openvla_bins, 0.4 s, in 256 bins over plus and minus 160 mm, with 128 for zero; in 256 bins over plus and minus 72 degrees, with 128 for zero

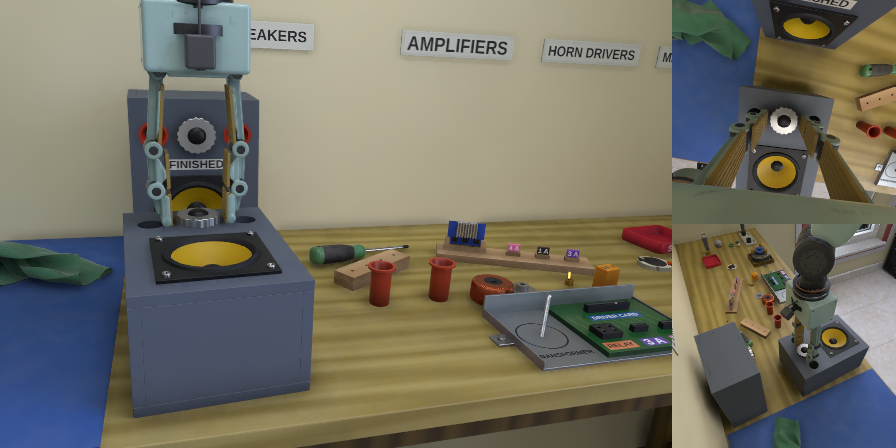R -176 -27 736, -5 95 31, 94 -5 33, 65. Camera 369, 5 -95 -31

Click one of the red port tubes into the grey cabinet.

129 110 122 128 125 127 79
